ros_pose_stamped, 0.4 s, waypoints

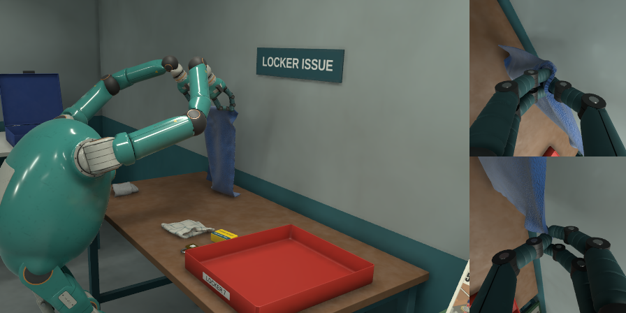R 672 -68 1231, 68 0 -73, 73 -1 68, 0, tips 0 -3 144, 12 9 145, -12 -5 144. L 672 172 1229, 68 0 -74, 65 -47 60, 0, tips 0 5 144, 12 -3 147, -12 -3 146. Base. Camera -396 -1654 1472, 55 80 -23, 83 -56 3
right_pose: {position: {x: 0.6721, y: -0.0682, z: 1.2306}, orientation: {x: 0.661, y: 0.656, z: 0.258, w: 0.258}}
right_gripper: {position: 0.0000}
right_thumb: {thumb_x: 0.0000, thumb_y: -0.0032, thumb_z: 0.1445}
right_index: {index_x: 0.0115, index_y: 0.0086, index_z: 0.1445}
right_middle: {middle_x: -0.0115, middle_y: -0.0047, middle_z: 0.1443}
left_pose: {position: {x: 0.6719, y: 0.1717, z: 1.2289}, orientation: {x: 0.800, y: 0.479, z: 0.311, w: 0.186}}
left_gripper: {position: 0.0000}
left_thumb: {thumb_x: 0.0000, thumb_y: 0.0054, thumb_z: 0.1444}
left_index: {index_x: 0.0115, index_y: -0.0028, index_z: 0.1472}
left_middle: {middle_x: -0.0115, middle_y: -0.0026, middle_z: 0.1464}
base: {forward: 0.0000, left: 0.0000, turn_left: 0.000}

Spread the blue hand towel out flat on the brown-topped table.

right_pose: {position: {x: 0.5812, y: -0.0615, z: 1.1837}, orientation: {x: 0.675, y: 0.671, z: 0.215, w: 0.216}}
right_thumb: {thumb_x: 0.0000, thumb_y: 0.0250, thumb_z: 0.1248}
right_index: {index_x: 0.0115, index_y: -0.0137, index_z: 0.1333}
right_middle: {middle_x: -0.0115, middle_y: -0.0234, middle_z: 0.1316}
left_pose: {position: {x: 0.5803, y: 0.1785, z: 1.1837}, orientation: {x: 0.852, y: 0.428, z: 0.271, w: 0.132}}
left_gripper: {position: 0.0006}
left_thumb: {thumb_x: 0.0000, thumb_y: -0.0236, thumb_z: 0.1247}
left_index: {index_x: 0.0115, index_y: 0.0234, index_z: 0.1305}
left_middle: {middle_x: -0.0115, middle_y: 0.0217, middle_z: 0.1310}
base: {forward: -0.0001, left: 0.0000, turn_left: 0.000}
